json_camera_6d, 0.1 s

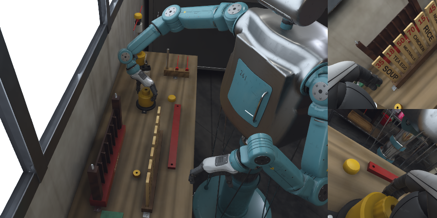R -86 -70 1556, -4 73 68, 87 36 -34, 68, tips 15 5 124, 21 88 125, 4 88 125. L 150 227 999, -4 74 68, 98 15 -11, 96, tips 15 12 123, 21 -106 124, 4 -106 125. Base. Camera 1065, 4 -74 -68
{"right": {"position": [-0.086, -0.070, 1.556], "rotation": [0.494, -0.576, 0.651, 0.869, 0.359, -0.341], "gripper": 0.068, "thumb": [0.015, 0.005, 0.124], "index": [0.021, 0.088, 0.125], "middle": [0.004, 0.088, 0.125]}, "left": {"position": [0.150, 0.227, 0.999], "rotation": [0.179, -0.661, 0.729, 0.983, 0.148, -0.107], "gripper": 0.096, "thumb": [0.015, 0.012, 0.123], "index": [0.021, -0.106, 0.124], "middle": [0.004, -0.106, 0.125]}, "base": [0.000, 0.000, 0.000]}

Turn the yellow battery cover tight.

{"right": {"position": [-0.086, -0.067, 1.555], "rotation": [0.839, -0.340, 0.426, 0.543, 0.582, -0.605], "gripper": 0.054, "thumb": [0.016, 0.034, 0.121], "index": [0.020, 0.070, 0.124], "middle": [0.004, 0.079, 0.124]}, "left": {"position": [0.150, 0.227, 0.999], "rotation": [0.179, -0.660, 0.729, 0.983, 0.148, -0.107], "gripper": 0.096, "thumb": [0.015, 0.012, 0.123], "index": [0.021, -0.106, 0.124], "middle": [0.004, -0.106, 0.125]}, "base": [0.000, 0.000, 0.000]}
